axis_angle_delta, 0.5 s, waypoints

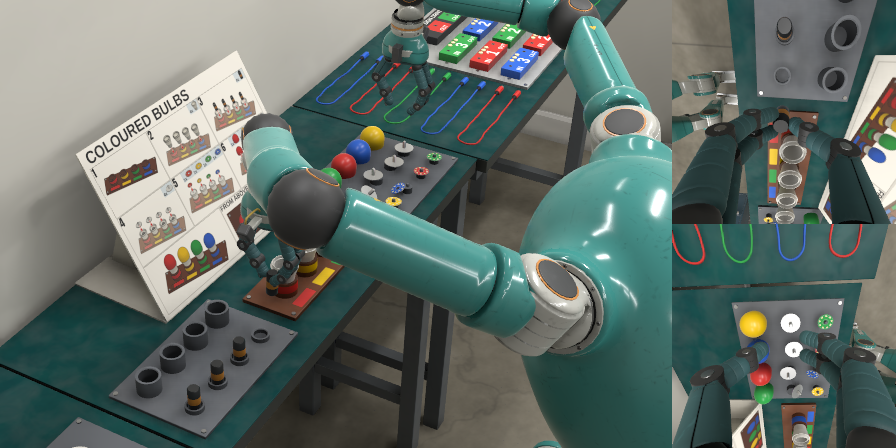R 557 -416 113, 1 0 -100, -100 1 -1, 34, tips 0 -26 145, 12 25 147, -12 25 147. L 521 152 99, -1 0 -100, 100 -2 -1, 9, tips 0 13 146, 12 -14 146, -12 -13 147. Base. Camera -173 1337 1143, 36 -74 -57, -89 -45 2

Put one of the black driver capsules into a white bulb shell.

right position: 0.0 0.0 0.0; gripper: 3.4; thumb: 0.0 0.0 0.0; index: 0.0 0.0 0.0; middle: 0.0 0.0 0.0
left position: 0.9 -19.8 3.3; rotation: 0.92 0.39 0.03 0.2; gripper: 0.0; thumb: 0.0 -0.9 -0.3; index: 0.0 0.5 -0.2; middle: 0.0 0.9 -0.3
base: 0.0 0.0 0.0
